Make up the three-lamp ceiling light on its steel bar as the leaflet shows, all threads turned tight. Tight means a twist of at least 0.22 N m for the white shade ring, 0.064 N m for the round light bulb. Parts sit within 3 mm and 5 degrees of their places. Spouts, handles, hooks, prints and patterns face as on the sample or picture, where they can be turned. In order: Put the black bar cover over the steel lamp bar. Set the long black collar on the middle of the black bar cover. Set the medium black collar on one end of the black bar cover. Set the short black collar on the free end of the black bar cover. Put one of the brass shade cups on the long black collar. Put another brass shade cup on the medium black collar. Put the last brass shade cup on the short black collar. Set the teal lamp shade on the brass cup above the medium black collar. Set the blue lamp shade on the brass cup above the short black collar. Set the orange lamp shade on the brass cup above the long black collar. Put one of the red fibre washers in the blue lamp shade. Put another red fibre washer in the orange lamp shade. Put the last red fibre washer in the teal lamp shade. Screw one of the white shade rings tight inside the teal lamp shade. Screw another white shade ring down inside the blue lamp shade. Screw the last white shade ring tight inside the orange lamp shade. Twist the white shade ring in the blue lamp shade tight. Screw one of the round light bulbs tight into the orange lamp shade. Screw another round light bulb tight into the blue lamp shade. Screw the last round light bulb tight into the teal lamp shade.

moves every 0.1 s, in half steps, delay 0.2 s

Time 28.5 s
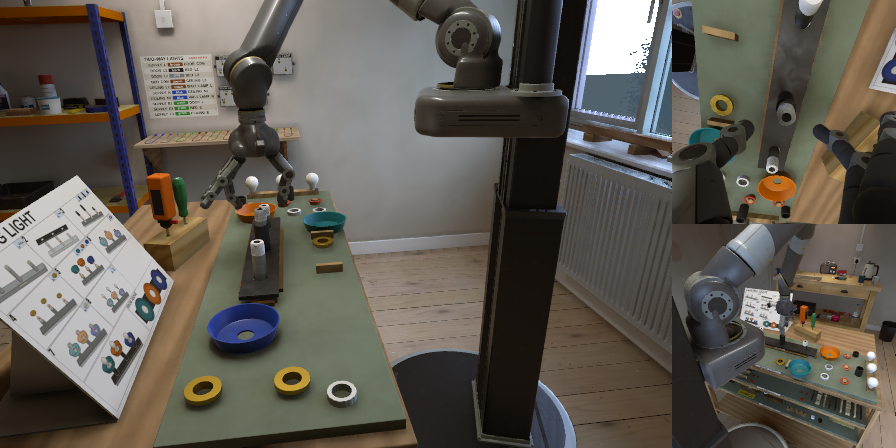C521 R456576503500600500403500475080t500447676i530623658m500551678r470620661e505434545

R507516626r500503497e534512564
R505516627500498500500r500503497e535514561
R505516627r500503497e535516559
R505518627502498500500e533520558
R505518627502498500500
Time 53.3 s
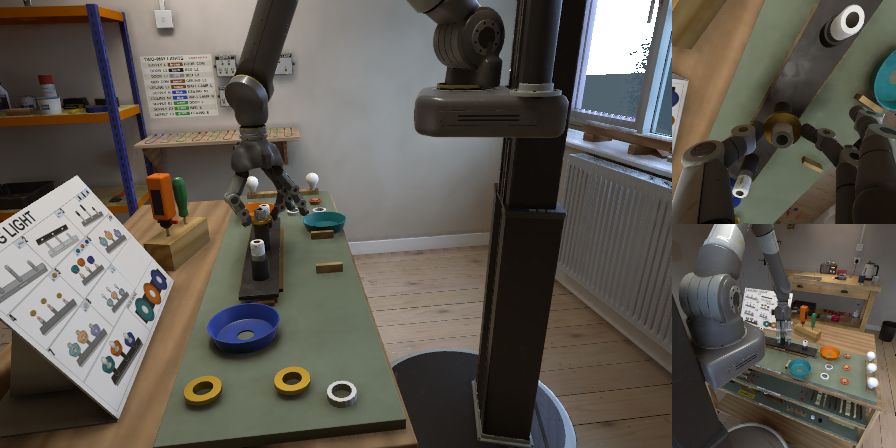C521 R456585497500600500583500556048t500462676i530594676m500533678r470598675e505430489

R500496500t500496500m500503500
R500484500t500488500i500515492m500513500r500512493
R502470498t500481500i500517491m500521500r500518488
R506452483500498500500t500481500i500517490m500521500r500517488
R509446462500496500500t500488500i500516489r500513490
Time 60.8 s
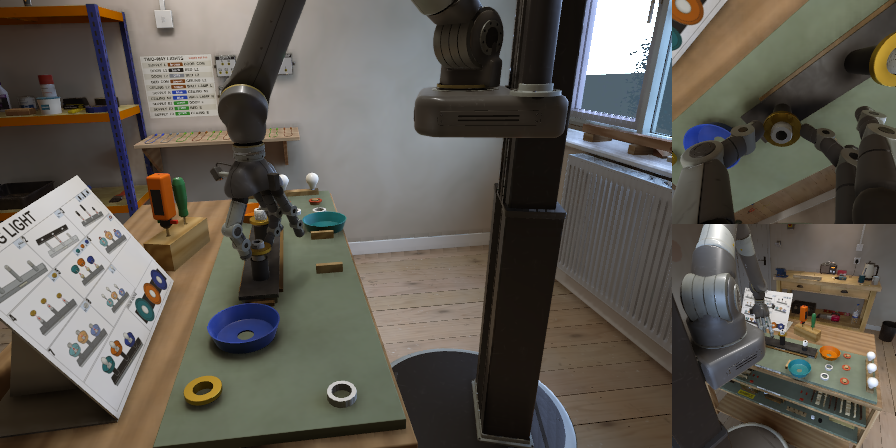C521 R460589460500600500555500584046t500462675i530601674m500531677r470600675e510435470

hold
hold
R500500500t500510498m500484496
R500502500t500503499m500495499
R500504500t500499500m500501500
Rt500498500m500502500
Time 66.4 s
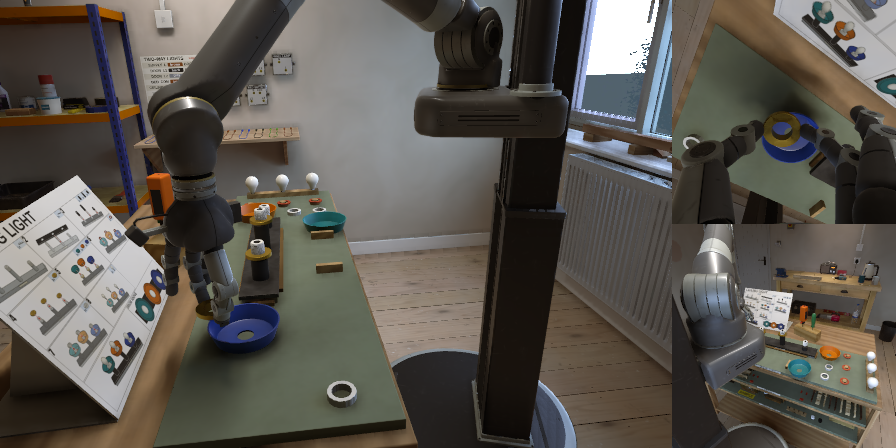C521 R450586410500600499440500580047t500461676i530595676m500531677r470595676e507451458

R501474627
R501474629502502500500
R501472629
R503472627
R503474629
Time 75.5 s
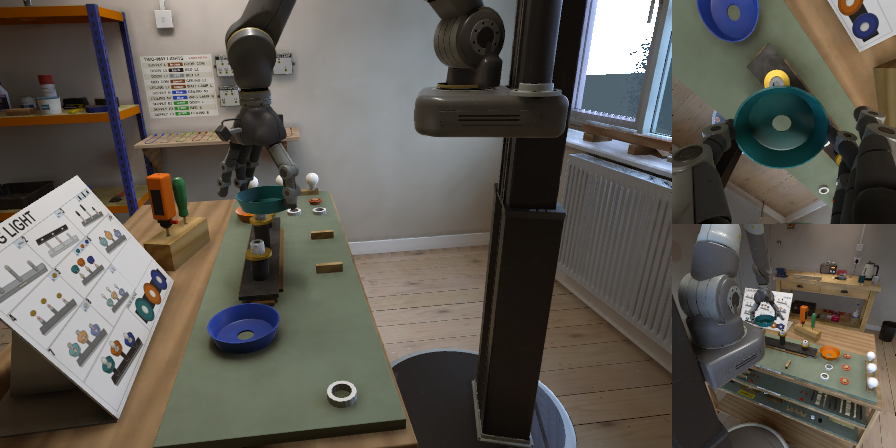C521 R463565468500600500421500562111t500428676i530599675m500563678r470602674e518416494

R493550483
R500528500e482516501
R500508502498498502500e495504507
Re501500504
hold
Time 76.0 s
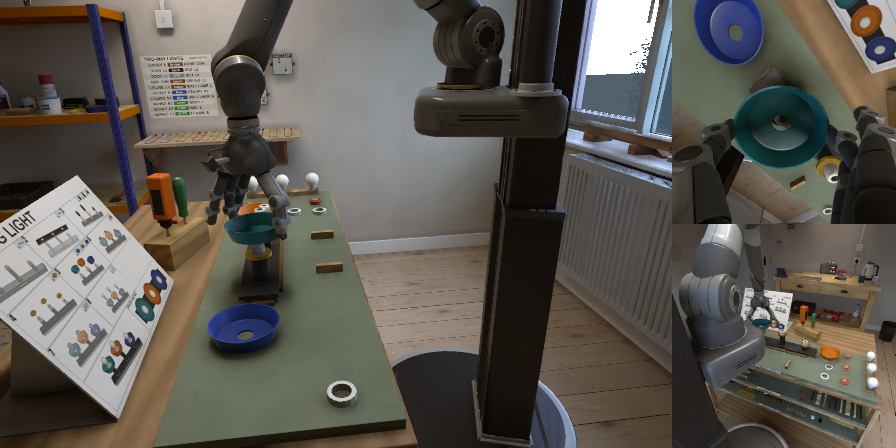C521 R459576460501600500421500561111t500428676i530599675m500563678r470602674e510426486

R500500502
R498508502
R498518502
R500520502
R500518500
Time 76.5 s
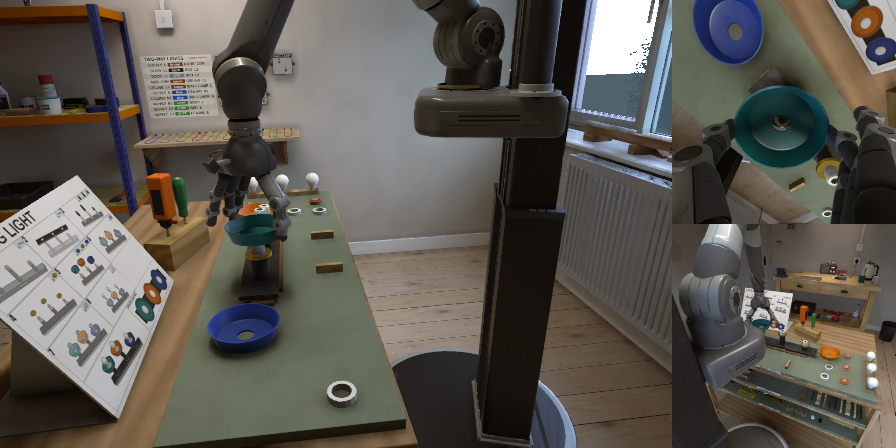C521 R459577460500600500420500560111t500428676i530599675m500563678r470602674e509427487

R500516500
R500516500
R500516500
R500514502
R500508502
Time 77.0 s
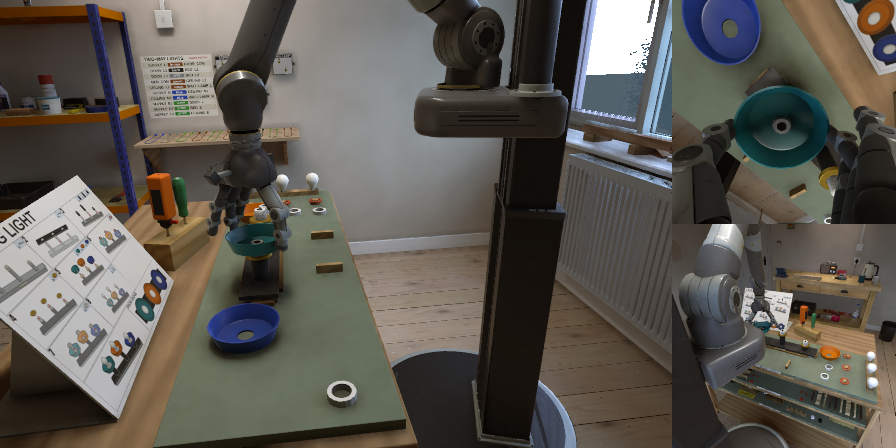C521 R459583460500600500420500561111t500428676i530599675m500563678r470602674e506431485

hold
hold
R500502500t500509501m500485500r500505497
R500504500t500503500m500495500r500502499
Rt500499500m500501500r500501500
R502502500t500498500m500502500r500499500
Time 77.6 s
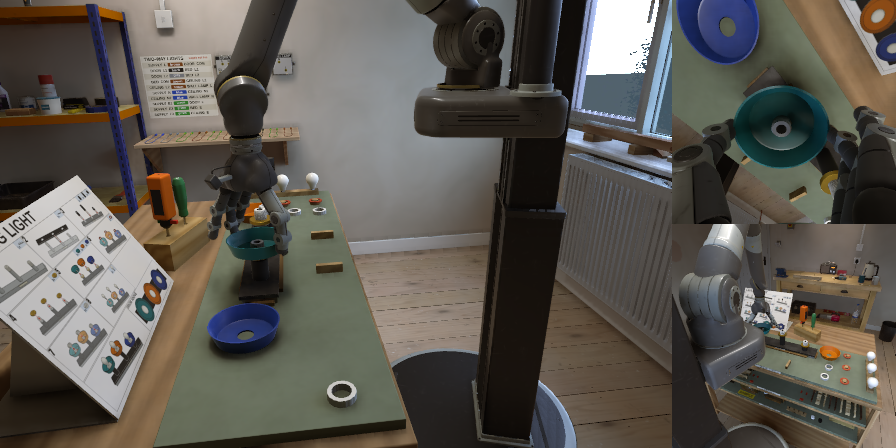C521 R459584460500600500420500561112t500428676i530599675m500563678r470602674e505432485

R502500500t500497501m500503501
R500496500t500496501m500503500r500497502
R500484502t500489502i500512492m500518500r500510494
R500470498t500489502i500515491m500523500r500515490
R500454474t500492501i500516489m500519499r500515489
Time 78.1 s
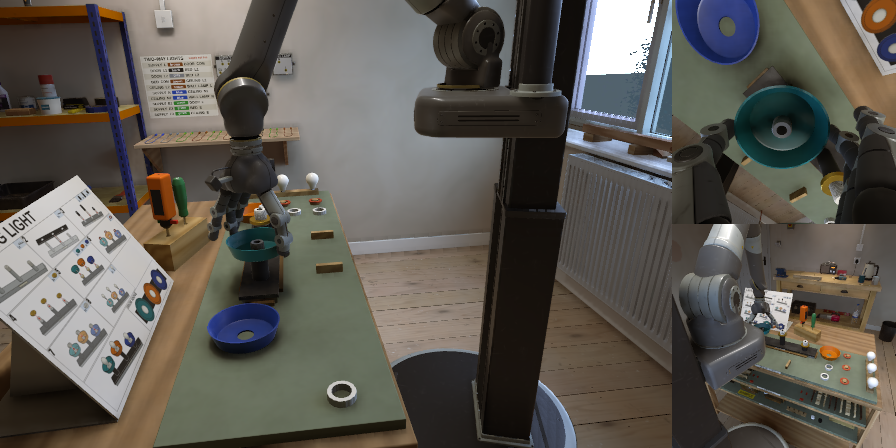C521 R459585460500600500420500561120t500424676i530599675m500567679r470602674e505432485

R500452447t500492498i500514490r500508494
R499476415502498500500t500494498i500510492r500505496
R498508393502496500500i500507494r500505496
R499522383500496500500r500505496
R499526385498496500500i500502498r500505496
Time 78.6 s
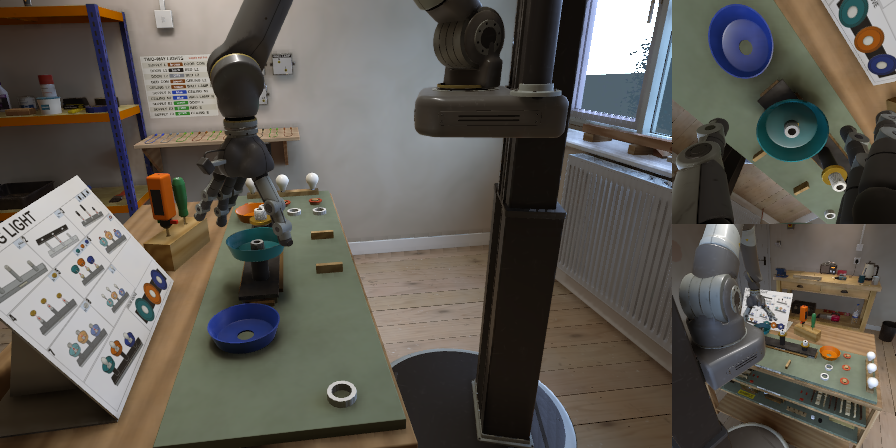C521 R459575449500600500420500560152t500410677i530621660m500590678r470615665e511428481

R499536395r500505496
R499548409500498500500r500505495
R500554443r500505496
R500552476498498502500r500505496
R499530496
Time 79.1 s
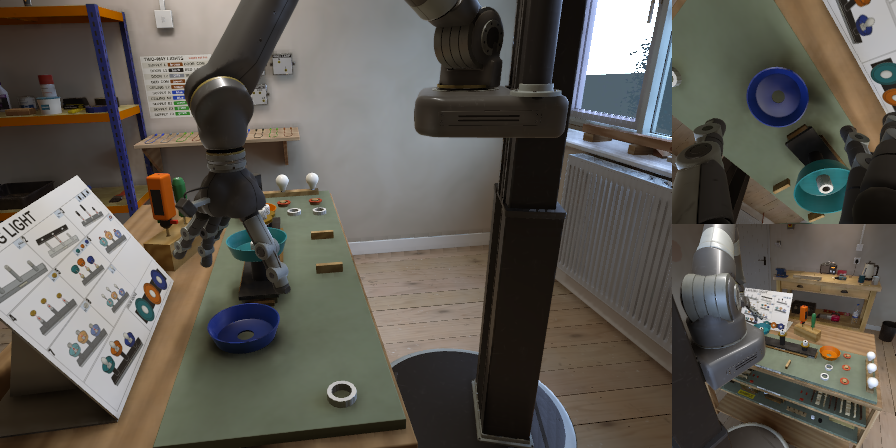C521 R459584419501600501418500558152t500407676i530624657m500590678r470621661e509443462

Rr500503497
Rr500501499
hold
R500502502t500504500m500496500
R500518500t500512500m500488500
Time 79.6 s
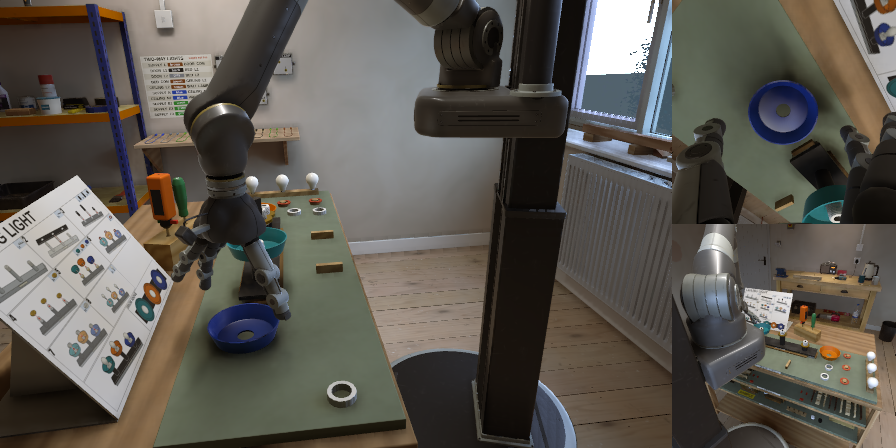C521 R459591416500600500418500557152t500408676i530624657m500590678r470625657e508448459

R500536500t500512500m500488500e486526498
R500548500t500510499m500489499
R500554502t500508499m500489499
R500542500t500507500m500488500
R500526500t500506500m500488500
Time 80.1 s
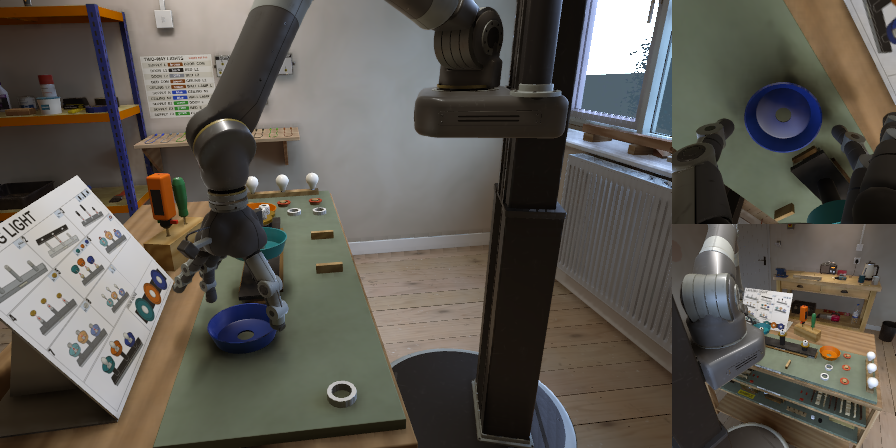C521 R459598416500600500418500557133t500420676i530624657m500576678r470625657e505453458

R500512502t500507500m500500501
Rt500498501m500496501r500499501
Rt500502502i500494505m500488501r500495505
Rt500506502i500493506m500479500r500493506
Rt500510502i500492506m500483500r500492507
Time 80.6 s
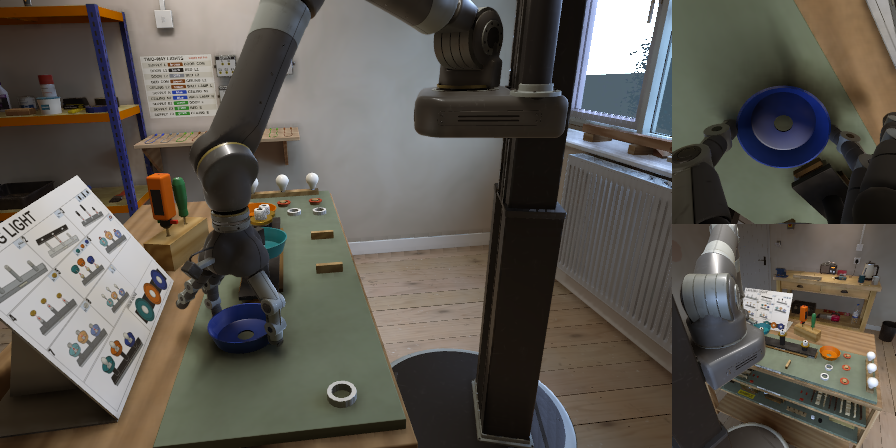C521 R459605416500600500418500557118t500427676i530624657m500568678r470625657e504458457

Rt500516501i500492506m500481500r500491507
Ri500492506r500493505
Ri500492505m500481500r500494504
Rt500513501i500492505m500479500r500495503
Ri500492505m500479499r500495503
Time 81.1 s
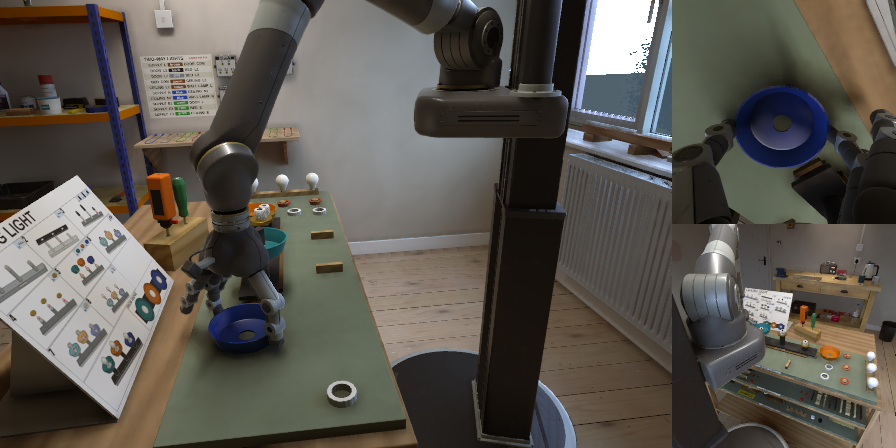C521 R459605416500600500418500557113t500426677i530613666m500563678r470612667e503458457

R500496500i500492505r500494503
R500478500i500492505r500494503
R500454500i500494503r500494503
R500420500r500494503
R501392504
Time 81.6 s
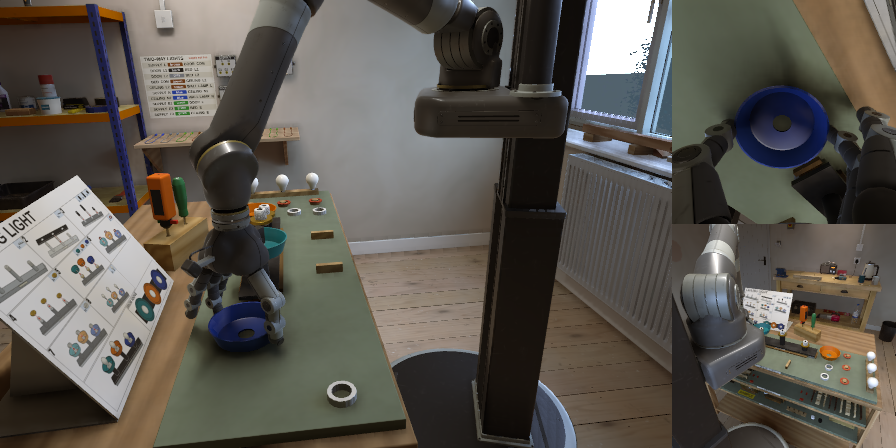C521 R458602416500600500418500557113t500426676i530600674m500563678r470602673e505454458

R500380524i500498501r500495502
R497388551
R495422586
R493456614502498498500
R491480629
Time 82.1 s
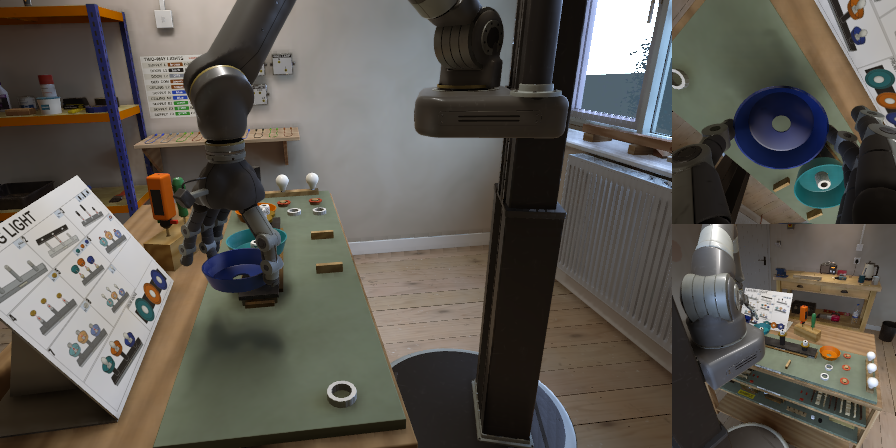C521 R458576421499600500418499557112t500427676i530596676m500562678r470595676e511436466

R491490631500498498500
R493492632
R493492632
R493492630502498500500e497480573
R493492630
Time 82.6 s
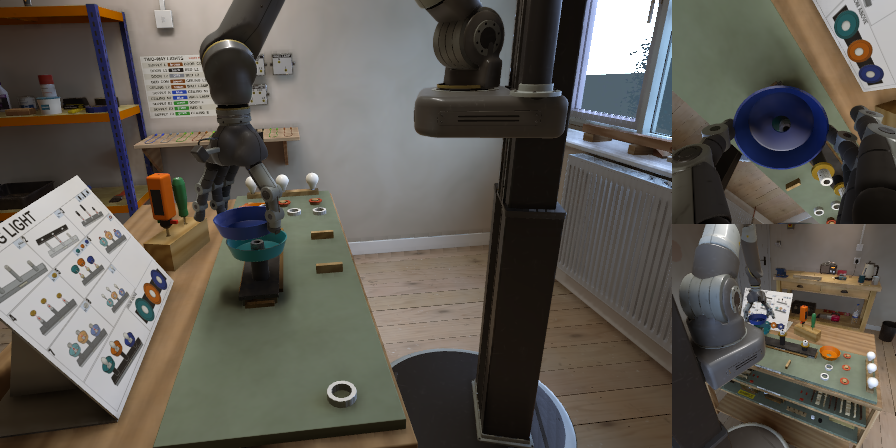C521 R456570456500600499417500556112t500427676i530596676m500562678r470595676e512424486

R491492631
R493494628500498500500
R493492630
R493492630
R493494630502500498500
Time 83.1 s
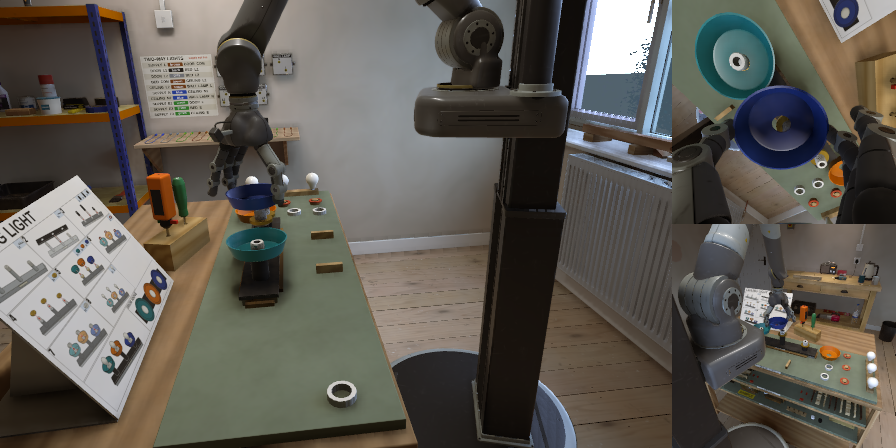C521 R454568492499600500416500554112t500427676i530596676m500562678r470595676e512420506

R493500626
R493528614502498500500
R494556594
R496566555
R499558520
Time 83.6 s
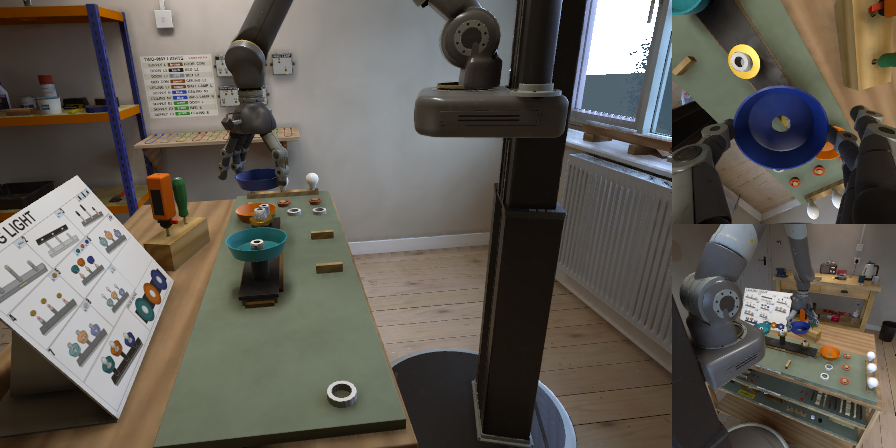C521 R452569527500600500415500553112t500427676i530596676m500562678r470595676e511421524

R501532504
hold
hold
hold
R498508498
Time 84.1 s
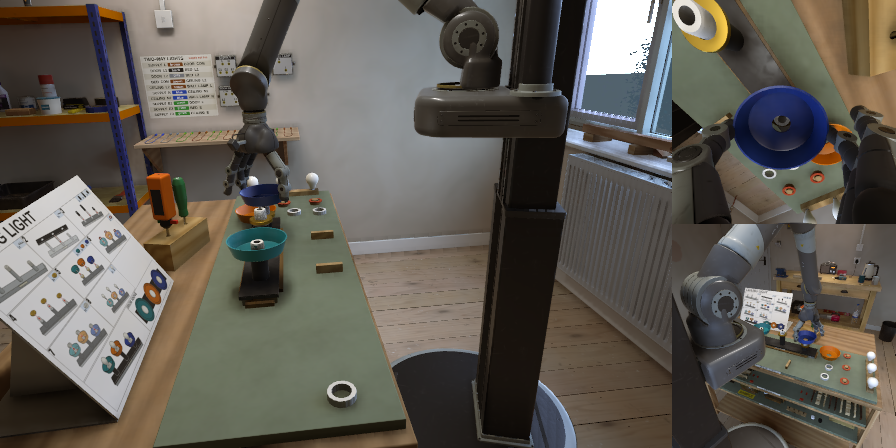C521 R451581534500600500415500553112t500427676i530596676m500562678r470595676e505429529

R496518499
R498522500
R500520500
R500518500
R500516500
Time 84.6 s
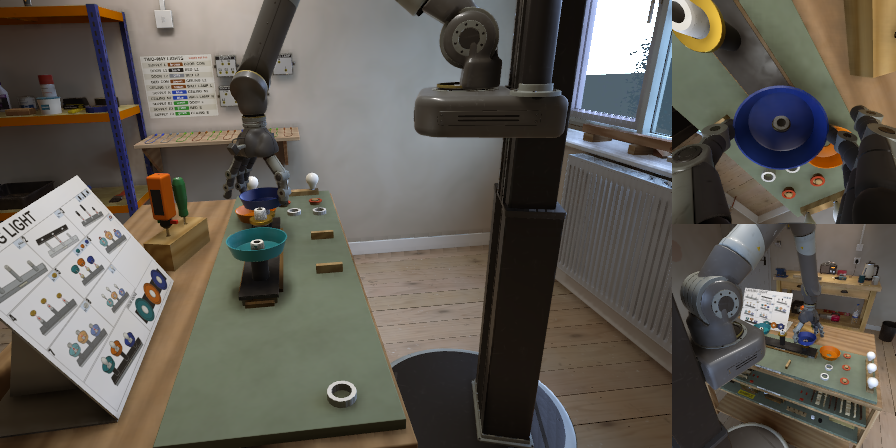C521 R451584534500600501415500553112t500427676i530596676m500562678r470595676e503431529

R500516500
R500514500
R500508500
hold
hold
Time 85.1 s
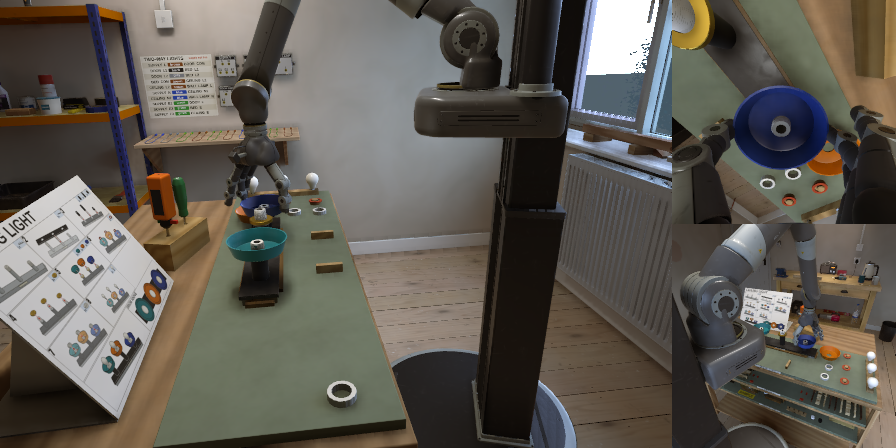C521 R451589534500600501415500553112t500427676i530596676m500562678r470595676e500434529

R500500500498500500500t500510501i500499500m500485500
R500504500t500503500i500499500m500495500
Rt500499500i500501500m500501500
Rt500498500i500501500m500502500
Rt500497501m500503500
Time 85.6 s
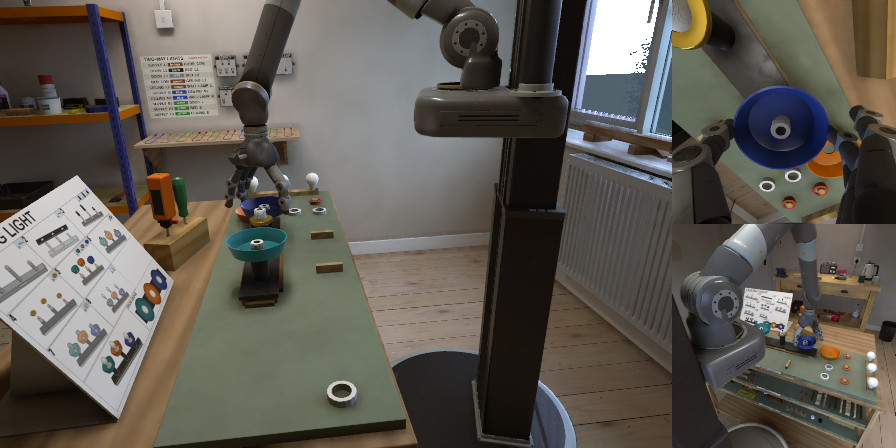C521 R451590534500600500415500553114t500426676i530595676m500563678r470595676e500435530

R500496500t500496501m500504500
R500482500t500489502i500514492m500519500r500514492
R499466504i500521487m500523501r500517491
R491452532500498500500t500489499i500520487m500518500r500517490
R481450563500494500500t500493499i500515489m500509500r500514490
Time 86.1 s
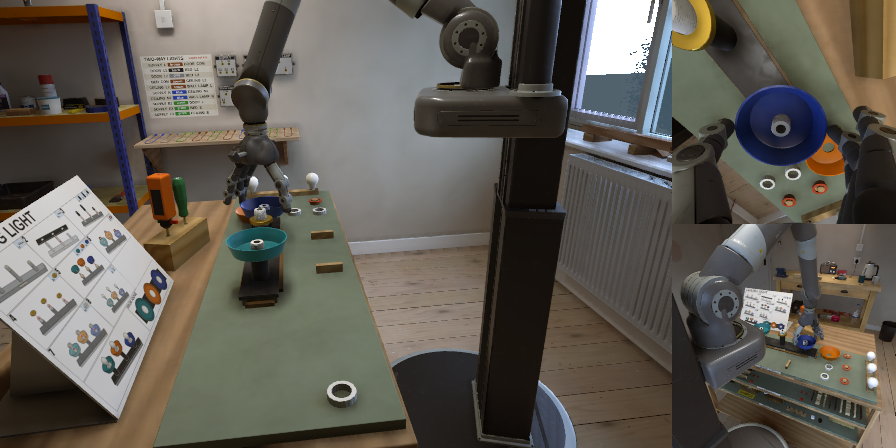C521 R451587534500600500415500553137t500417677i530603673m500577678r470602673e501434530

R470472596500492500500t500495499i500510492r500513490
R462502613500492500500m500501500
R461524615500492500500i500504497r500506495
R465536604500492500500
R480550568500494500500
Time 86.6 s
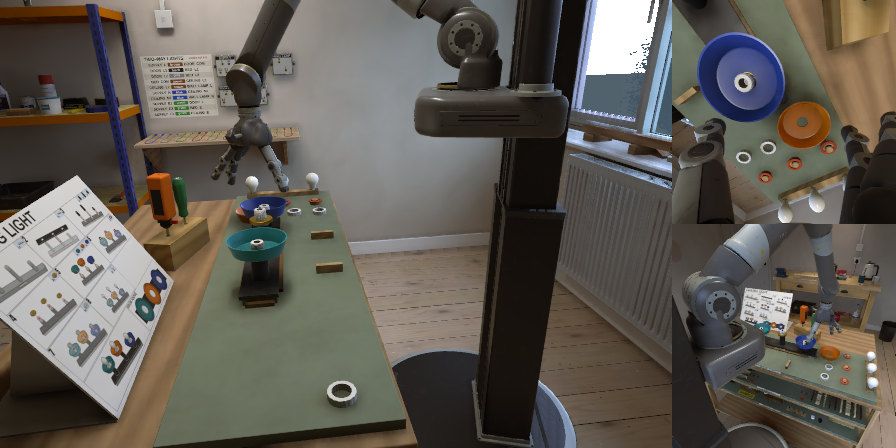C521 R443581557500600500412500547152t500407676i530623658m500591678r470623659e504433540

R490554530
R497536507
hold
hold
R500498500
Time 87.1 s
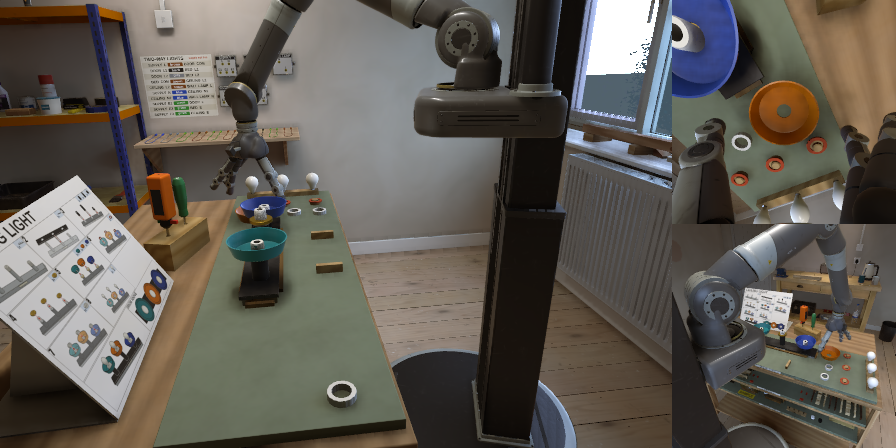C521 R439592570500600499410501544152t500407676i530625657m500591678r470624657e500447551

R498502500t500504500m500496500
R498518500t500512500m500488500
R500534500m500489500
R500550500t500509499m500490499
R500554500t500508499m500490499
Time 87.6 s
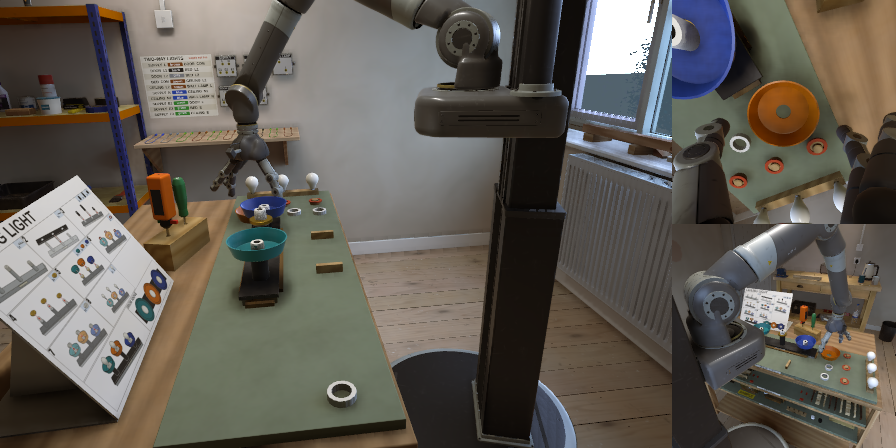C521 R439594570500600500410500544143t500415677i530625657m500582679r470624657e499448551

R500544500t500507499m500489499
R500526500t500507500m500488500
R500512500t500507499m500494500
Rt500500501m500498501
Rt500500501i500498501m500491501r500498502
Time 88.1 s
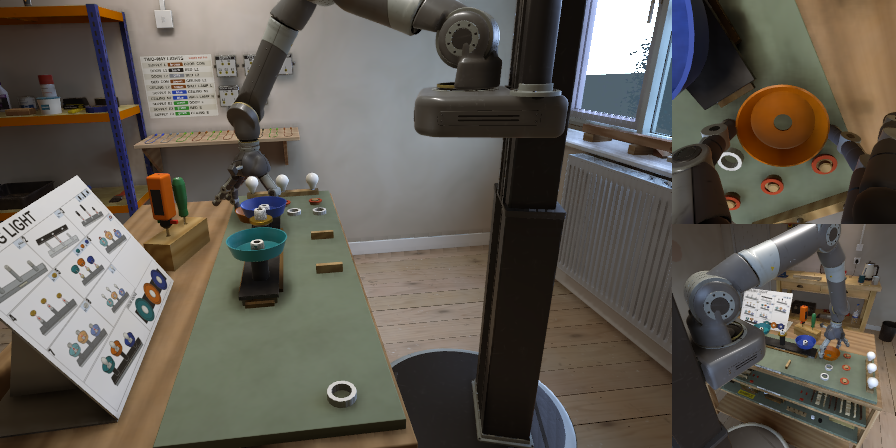C521 R439605570500600500410500544118t500426676i530625657m500567678r470624657e495456552

Rt500505502i500494505m500483501r500494505
Rt500510502i500493506m500480500r500493506
Rt500511502i500492506m500484500r500492506
Rt500516501i500492506m500480499r500492506
Ri500492506m500480500r500492506
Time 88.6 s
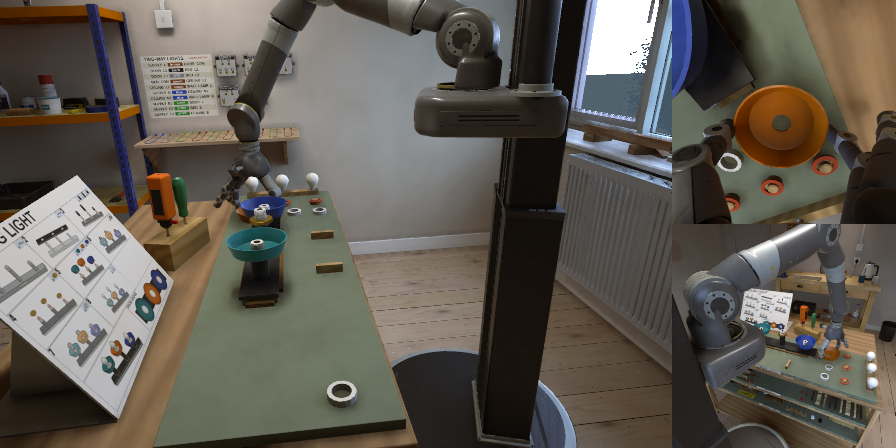C521 R439605570500600500410500544115t500425676i530619662m500563678r470619662e495457552

Ri500492505r500492505
Rt500513501i500492505m500479500r500492505
R500496500i500492505r500492505
R500480500i500492505r500492505
R500460500i500492504r500492504
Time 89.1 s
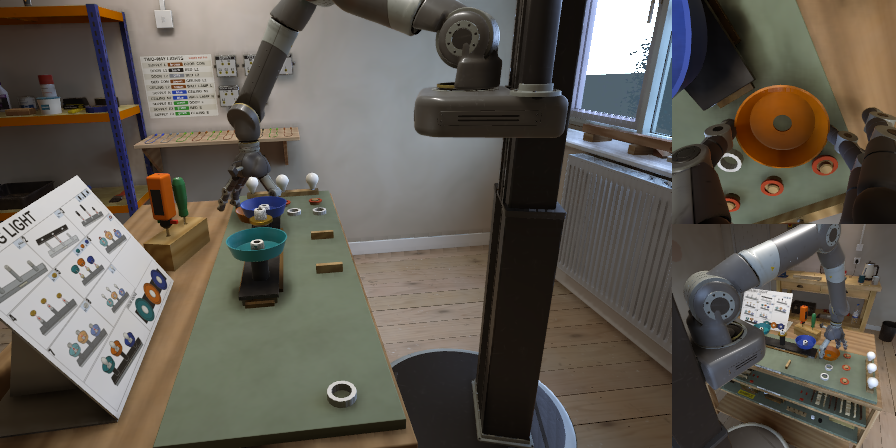C521 R439605570500600500410500544114t500426676i530606670m500563678r470607670e495457552

R502432498i500496502r500493503e524450496
R502410490i500497501r500495502e533434489
R507402467i500497501r500497502e534424473
R514408441
R518432414
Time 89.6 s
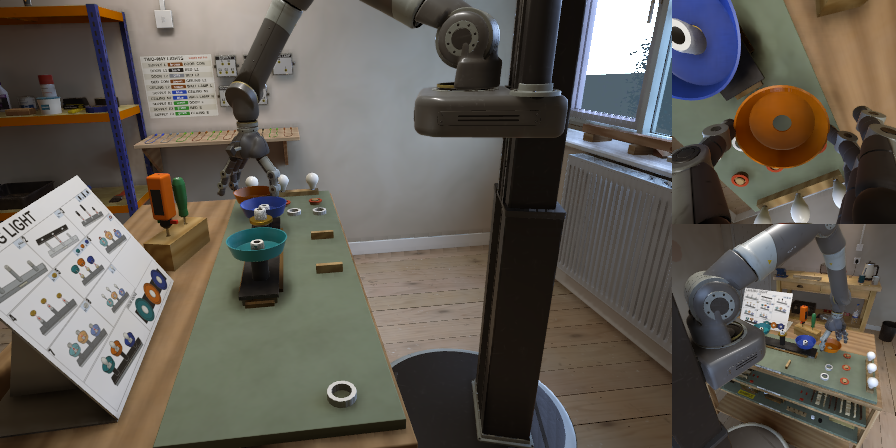C521 R440586567499600500410500544113t500427676i530597675m500563678r470596676e502441549

R521456396
R524472387
R526478387
R526480387
R523478385500498498500
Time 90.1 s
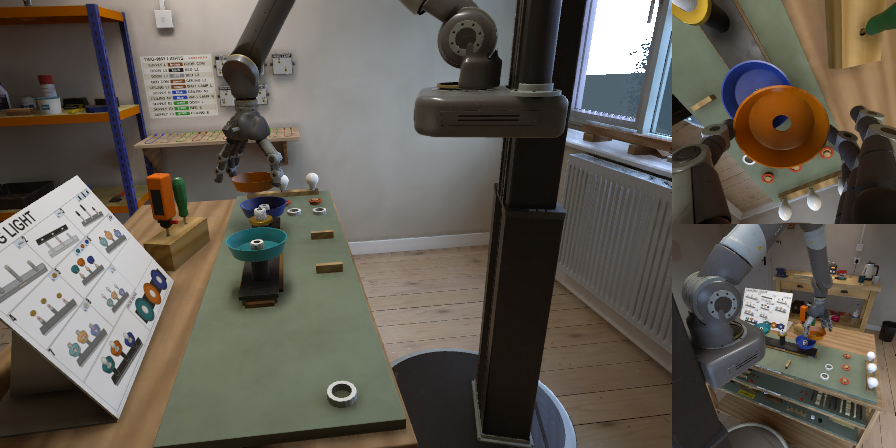C521 R445574542499600500410500544113t500427676i530595676m500563678r470595677e507429536

R523478385
R526478387
R524480391
R522486402
R516508431
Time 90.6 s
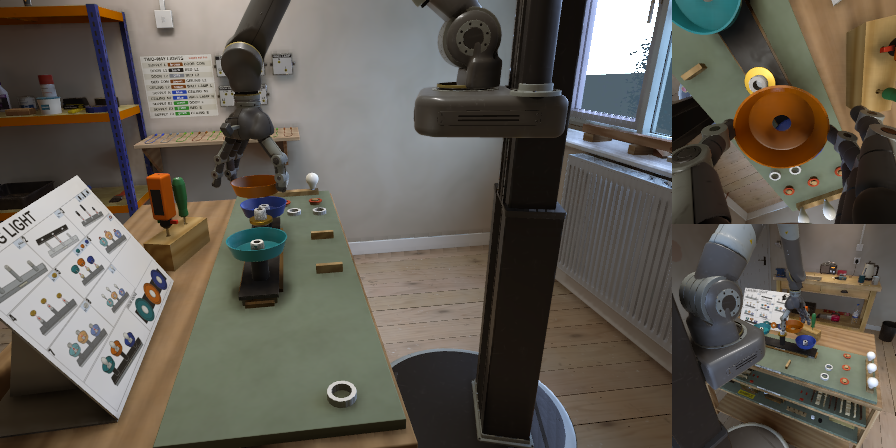C521 R452568510500600500410500544113t500427676i530595676m500563678r470595677e511421518

R507526465t500514502i500499500
R502520488
R500506498
hold
hold
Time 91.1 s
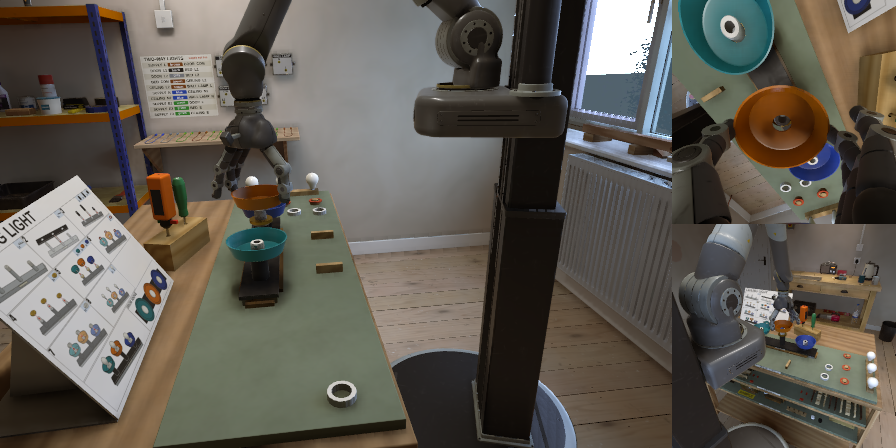C521 R455571497500600500410500544112t500427676i530594676m500563678r470595677e511421509

R498510500
R498518500
R500520502
R500518502
R500516500
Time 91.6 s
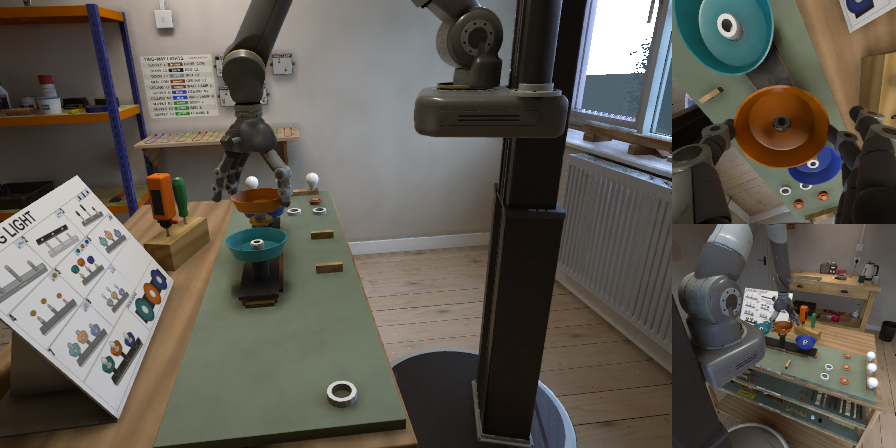C521 R455573497500600500410500544112t500427676i530594676m500563678r470595677e509422509

R500516500
R502516500
R502514500
R500508500
hold
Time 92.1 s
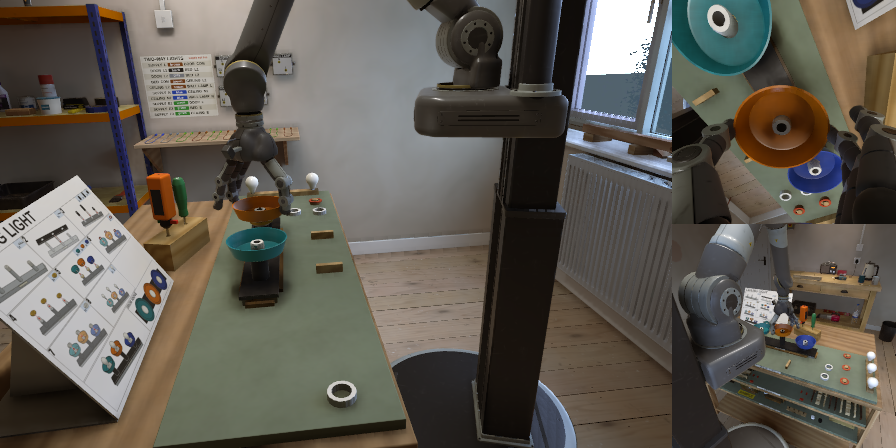C521 R455578497500600500410500544112t500427676i530594676m500563678r470595677e506425509

hold
hold
R502502500t500506501m500489500
R500504500t500499500m500500501
R500504500t500499500m500501500
R500502500t500498500m500502500
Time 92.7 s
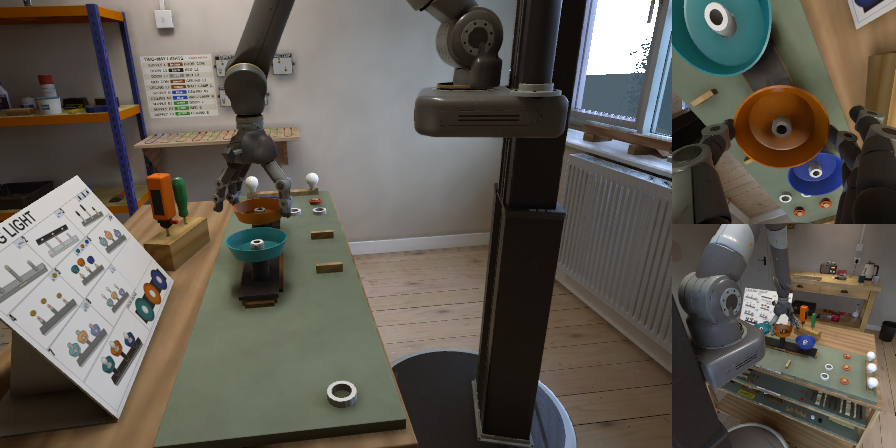C521 R455579497500600500410500544113t500427676i530594676m500563678r470595677e505426508

Rt500497501m500503500
R500498500t500494501i500509496m500510500r500508496
R500490502t500492500i500516491m500512500r500517491
R500482502t500495500i500517491r500521487
R502474500t500499500i500516490r500518487
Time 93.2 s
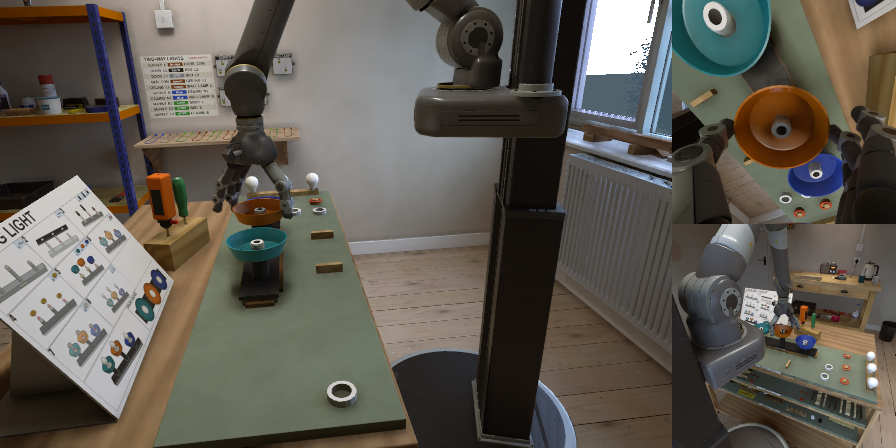C521 R455579497500600500410500544127t500421676i530599674m500572678r470599675e505426508

R500472500t500503500i500513491m500501500r500510492
R500482500i500511491r500509493
R500494500r500508493
Ri500504496r500505496
Ri500502498r500504497
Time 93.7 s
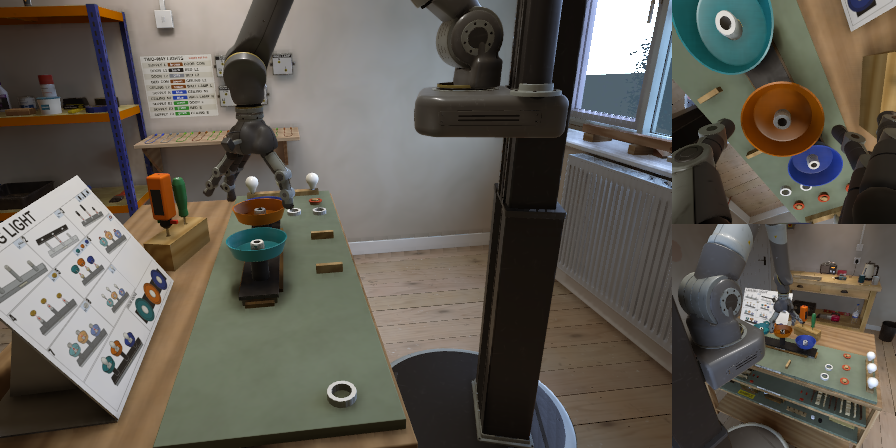C521 R455574497500600500410500544134t500420676i530621660m500578678r470620661e509423509

R500496500t500503500m500497500
R498478510500496500500t500511500m500489500
R494462525500490500500m500489500
R487478561500480500500t500509500m500489500e507494549
R476508597500468500500t500505500m500489500
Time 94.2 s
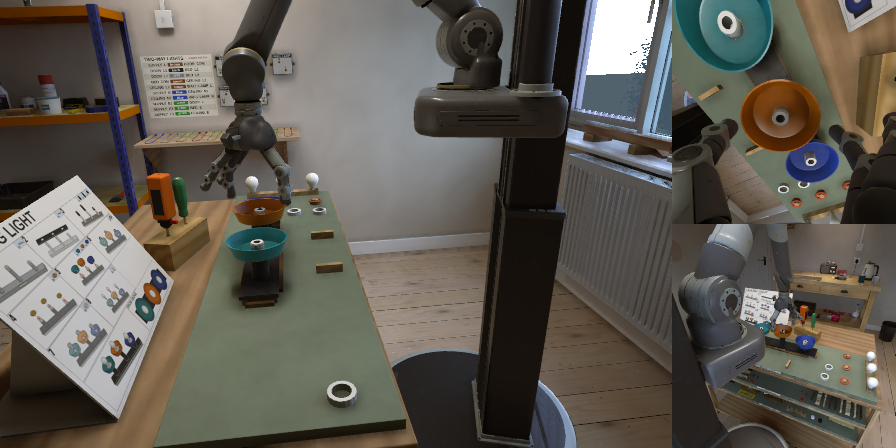C521 R454571499500600500409500542121t500427676i530624657m500571678r470624658e510421510

R470528614500462500500t500505500m500489500
R471532616500460500500t500506500m500496500
R472532613500460500500t500508500m500496500
R472534613500460500500t500499500m500499500
R473534615500460500500t500500499i500498502m500492500r500500499
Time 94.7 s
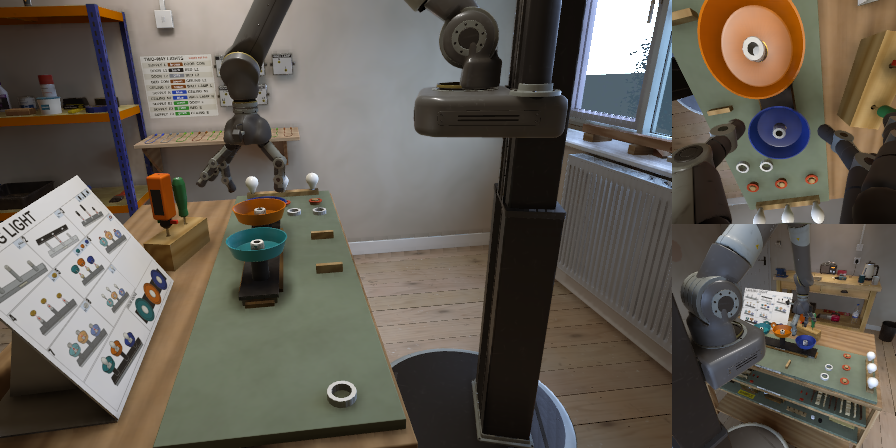C521 R448574526500600500400500510099t500435676i530624657m500558678r470623658e508425527

R473534615500460502500t500501500i500501500m500499500r500501499
R473532615500462502500t500506500r500502498
R472532613500462502500t500502500m500501500
R470534614500460502500t500505500i500498502m500493500r500502498
R470534612500460500500t500503500i500499500m500501500r500503497
